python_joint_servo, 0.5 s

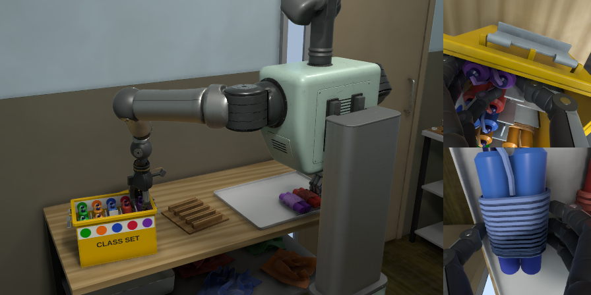R joints 54 48 -87 41 -57 -1 -2, 508 -553 31, -2 -5 -100, 9 99 -5, 74, tips 0 -47 145, 23 45 147, 0 45 147, -23 44 146. L joints 88 36 -121 75 -53 2 128, 615 295 159, 10 0 -99, -99 7 -10, 56, tips 0 6 143, 23 -66 146, 0 -68 146, -23 -26 147. Torso joints 929. Base. Camera -846 928 963, 78 -53 -35, -56 -83 -1
right.servo_j([0.950, 0.836, -1.516, 0.718, -0.996, -0.021, -0.028])
right.gripper.move(0.074)
right.move_thumb(0.000, -0.047, 0.145)
right.move_index(0.023, 0.045, 0.147)
right.move_middle(0.000, 0.045, 0.147)
right.move_ring(-0.023, 0.044, 0.146)
left.servo_j([1.529, 0.624, -2.115, 1.307, -0.927, 0.041, 2.234])
left.gripper.move(0.056)
left.move_thumb(0.000, 0.006, 0.143)
left.move_index(0.023, -0.066, 0.146)
left.move_middle(0.000, -0.068, 0.146)
left.move_ring(-0.023, -0.026, 0.147)
torso.move(0.929)
base.move(0.000, 0.000, 0.000)

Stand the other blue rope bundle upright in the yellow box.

right.gripper.move(0.057)
right.move_thumb(0.000, -0.036, 0.144)
right.move_index(0.023, 0.038, 0.146)
right.move_middle(0.000, 0.037, 0.146)
right.move_ring(-0.023, 0.036, 0.146)
left.servo_j([1.515, 0.618, -2.115, 1.292, -0.918, 0.038, 2.228])
left.gripper.move(0.041)
left.move_thumb(0.000, 0.000, 0.140)
left.move_index(0.023, -0.061, 0.148)
left.move_middle(0.000, -0.062, 0.148)
left.move_ring(-0.023, -0.025, 0.147)
